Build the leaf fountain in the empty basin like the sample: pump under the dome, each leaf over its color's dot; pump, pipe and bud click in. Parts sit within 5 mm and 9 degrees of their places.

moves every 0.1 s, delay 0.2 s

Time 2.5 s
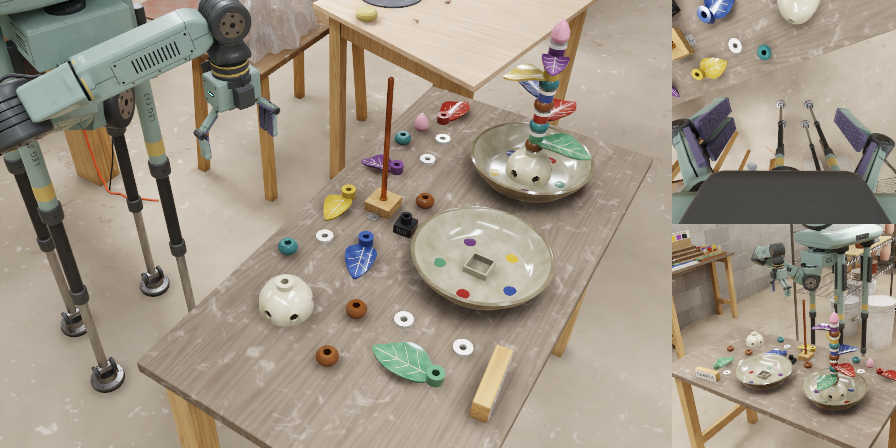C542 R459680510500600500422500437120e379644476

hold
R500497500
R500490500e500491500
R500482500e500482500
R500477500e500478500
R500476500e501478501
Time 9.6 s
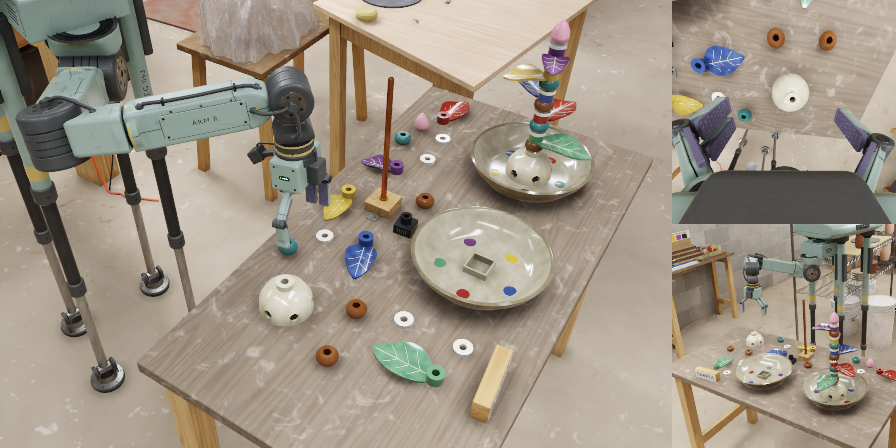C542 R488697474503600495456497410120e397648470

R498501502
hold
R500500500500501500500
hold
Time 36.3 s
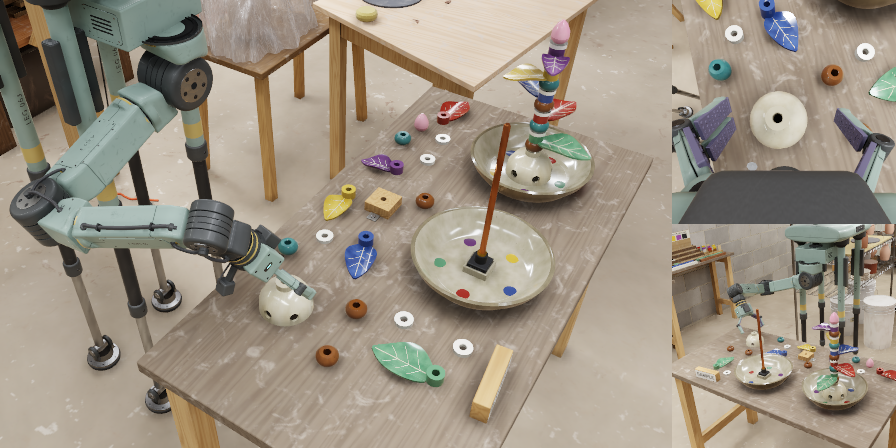C542 R479725468544581538567499426120e374699484

hold
hold
hold
hold
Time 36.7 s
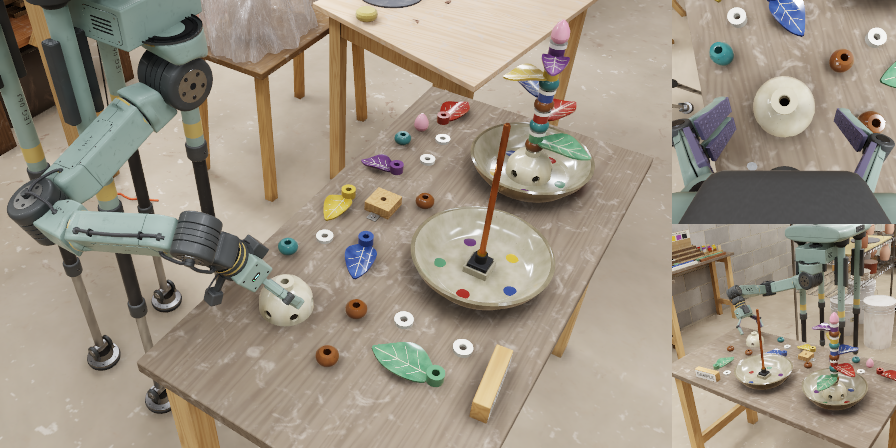C542 R477727467543582539567500426120e373700485

hold
R503508502
R506517505
R508523507
R508523506e503509502
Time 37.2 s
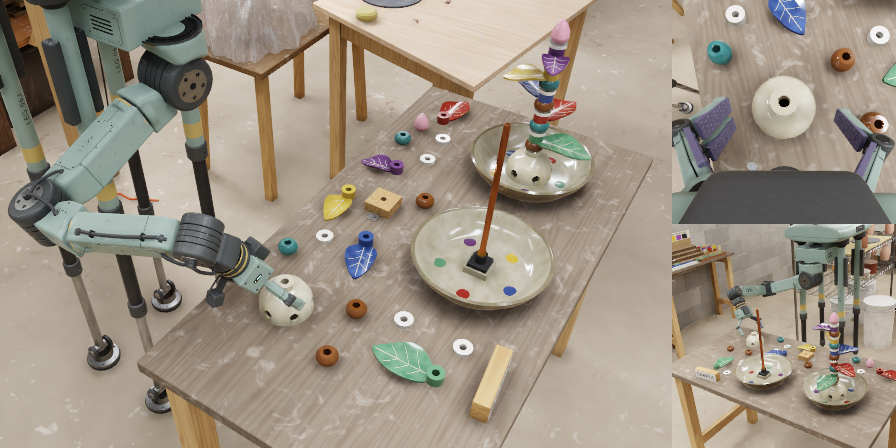C542 R478731468543582539567500426120e374702485

R506519505
R504513504
hold
R500501500
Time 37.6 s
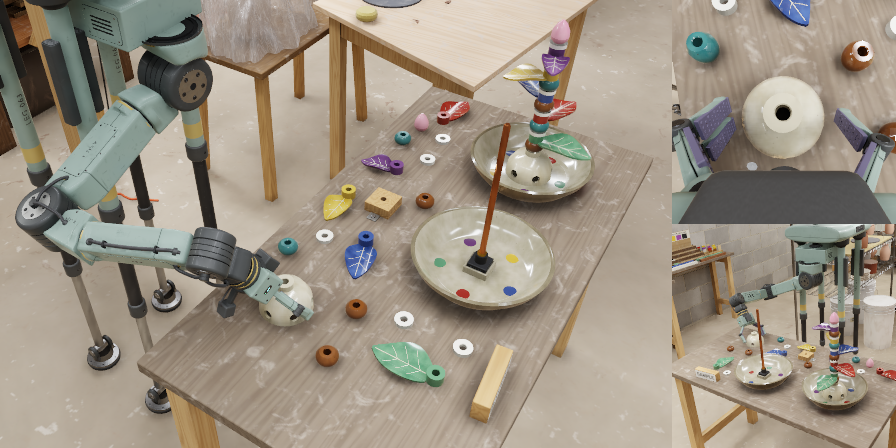C542 R481739471543582539567500426120e375706486

R500500500
R500500500500500500471
hold
hold
hold
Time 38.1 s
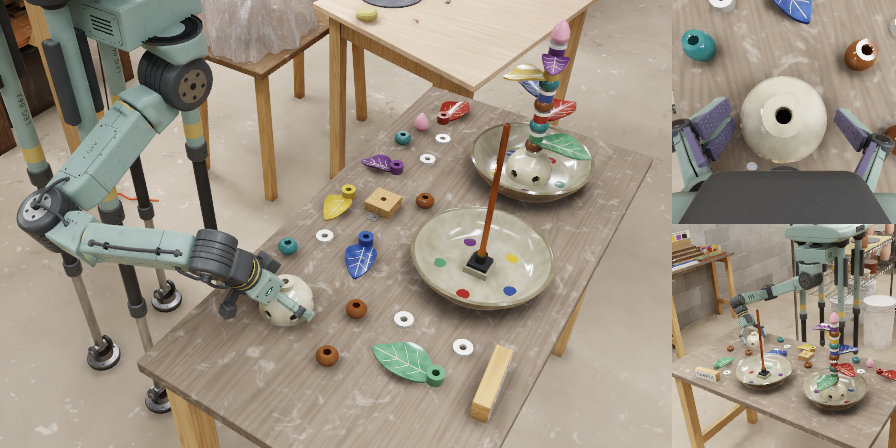C542 R481739471543582539567500426118e375706486

hold
hold
hold
hold
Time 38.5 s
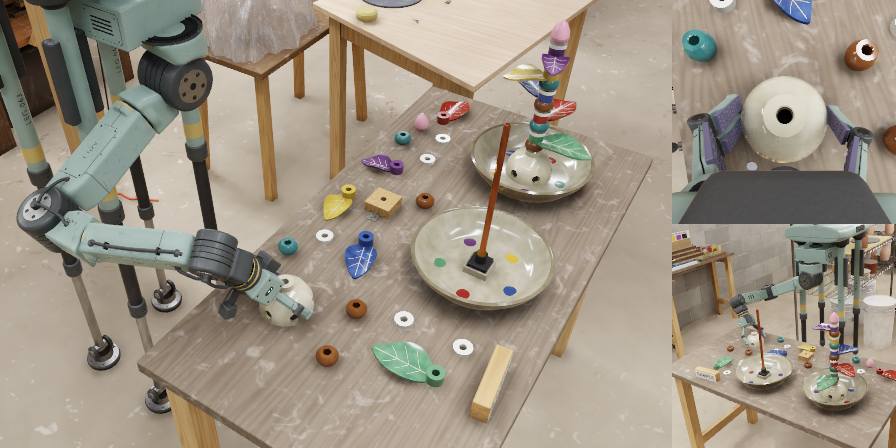C542 R481739471543582539567500426101e375706486

hold
hold
hold
hold
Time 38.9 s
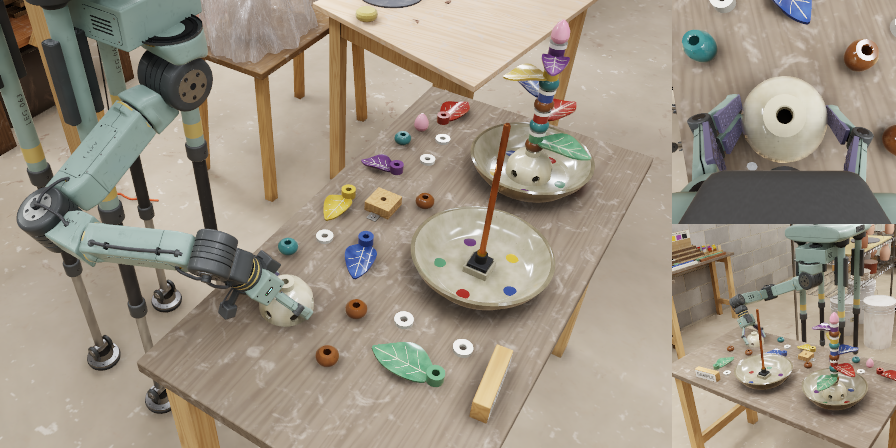C542 R481739471543582539567500426100e375706486

R503491501500501499500
R508480501501503499500
R516470503502504499500
R523465504502505498500e513485485
R529462506501505498500e516481482
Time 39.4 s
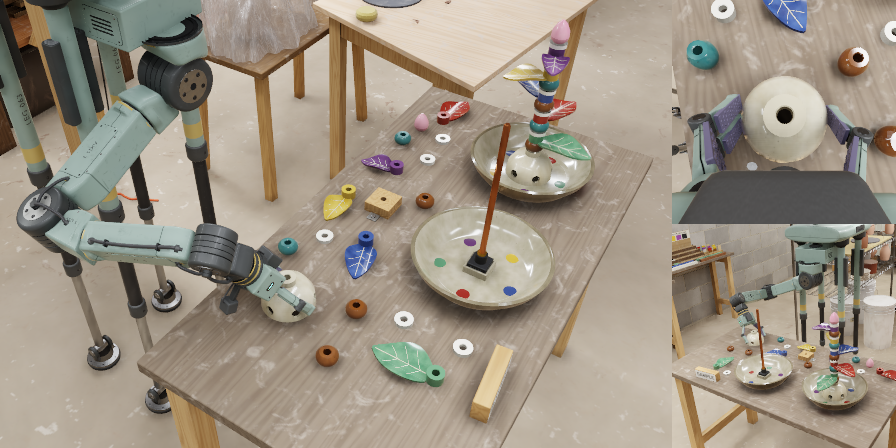C542 R483734471544581538565500424100e377704484

R532460506500504499500e521479480
R533460506500504499500e525477480
R533460506500504499500e526476481
R534461506500504499500e528474482
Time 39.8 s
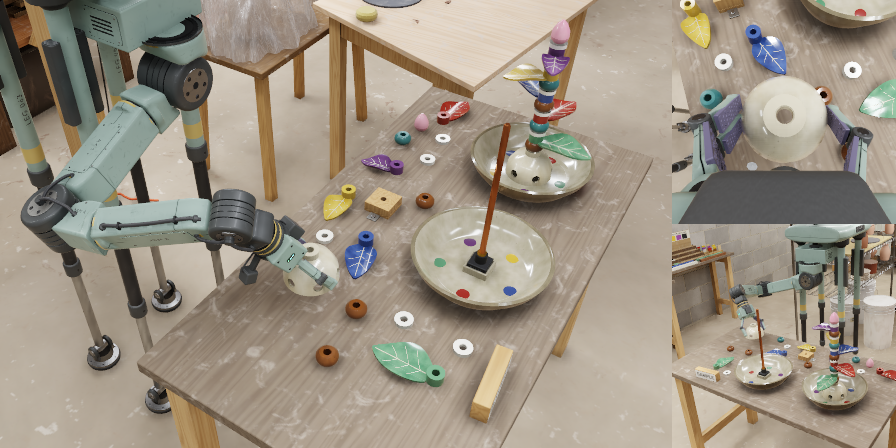C542 R496717473548580536560500420100e386694475

R534462506500504499500e529473484
R534460506500504499500e531472486
R534460506500504500500e531472488
R534462506500504500500e533471490
